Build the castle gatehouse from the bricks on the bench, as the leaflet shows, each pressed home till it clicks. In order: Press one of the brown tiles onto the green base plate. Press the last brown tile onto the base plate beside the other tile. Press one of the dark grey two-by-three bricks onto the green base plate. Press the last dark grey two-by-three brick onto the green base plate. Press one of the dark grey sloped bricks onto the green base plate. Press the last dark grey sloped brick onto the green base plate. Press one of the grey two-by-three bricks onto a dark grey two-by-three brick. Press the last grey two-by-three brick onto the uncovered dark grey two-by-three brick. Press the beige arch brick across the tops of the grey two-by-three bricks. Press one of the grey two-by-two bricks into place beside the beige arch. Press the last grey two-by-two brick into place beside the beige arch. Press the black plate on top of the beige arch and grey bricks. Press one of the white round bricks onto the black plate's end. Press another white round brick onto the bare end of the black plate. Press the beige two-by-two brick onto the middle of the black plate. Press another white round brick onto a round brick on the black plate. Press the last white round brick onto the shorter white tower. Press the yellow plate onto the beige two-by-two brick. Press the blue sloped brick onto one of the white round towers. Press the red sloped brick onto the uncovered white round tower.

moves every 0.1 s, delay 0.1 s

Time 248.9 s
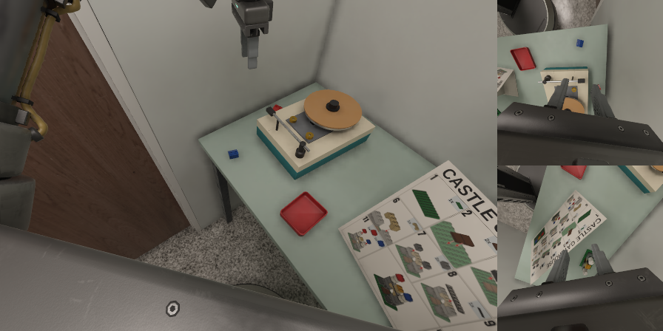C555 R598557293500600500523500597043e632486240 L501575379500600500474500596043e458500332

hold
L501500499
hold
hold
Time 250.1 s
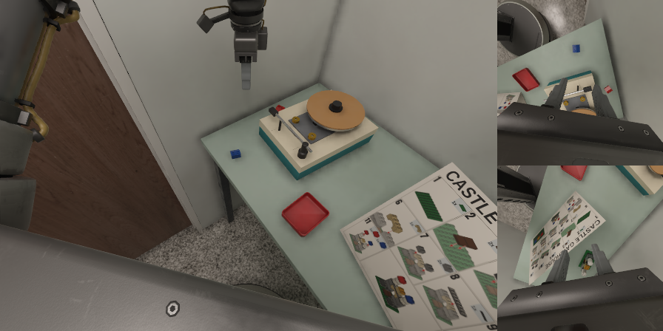C555 R598557293500600500522500597043e632486240 L498593377500600500514500599048e451507338

L491554493500536499504e486530515
L491554494500536500500e487534515
L491554494500536500500e490536514
L490554494500536500500e489540513
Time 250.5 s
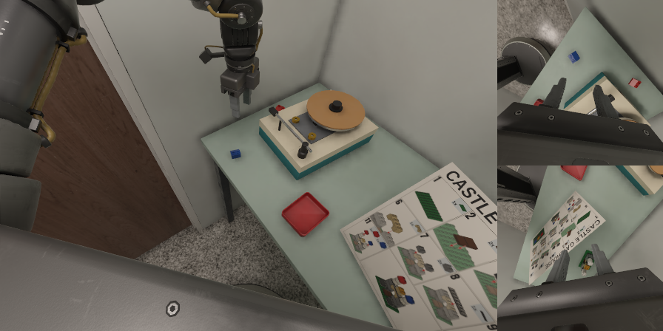C555 R598557293500600500523500597043e632486240 L495614375500600500559500581052e447520343

L491553493500536500503e491537510
L491552494501534500500e493539509
L492550494501532500500e494536507
L493543496500525500500e495533505
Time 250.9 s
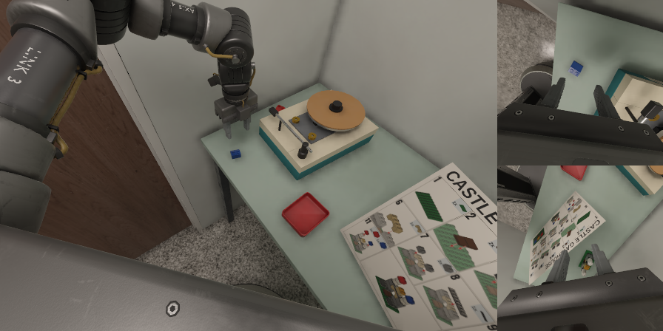C555 R598557293500600500523500597043e632486240 L491635372500600500589500545055e444536347

L495534497500517500500e497527503
L498521499500508500500
L500511499
hold
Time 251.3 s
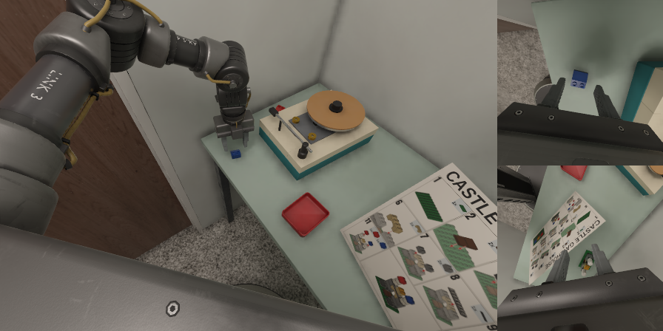C555 R598557293500600500522500597043e632486240 L490647371500600500597500526055e444543348

L500501500
hold
hold
L500503499
L499506499
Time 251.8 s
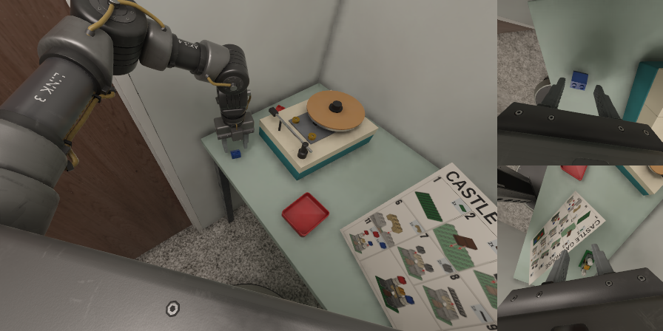C555 R598557293500600500522500597043e632486240 L490647371500600500597500526055e444544348

L499511499500501500500
L498514499
L499513499500501500500
L499509499
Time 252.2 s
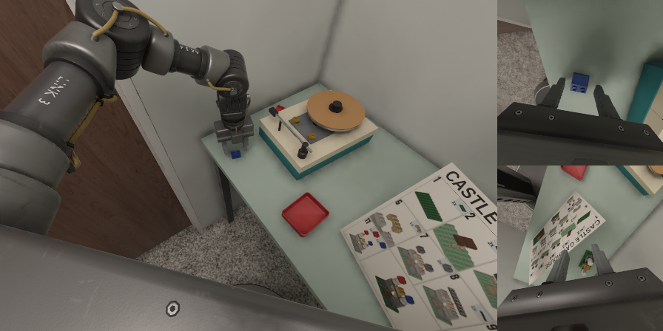C555 R598557293500600500522500597043e632486240 L489652371500600500597500525055e444547348

L500505500
hold
hold
hold
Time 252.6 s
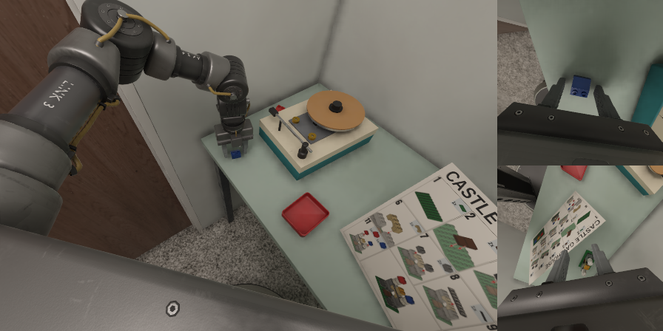C555 R598557293500600500522500597043e632486240 L489654371500600500597500525055e444548348

L500499500500500499460
L500499500500500500460
L500500500500500500460
L500500500500500500464
hold
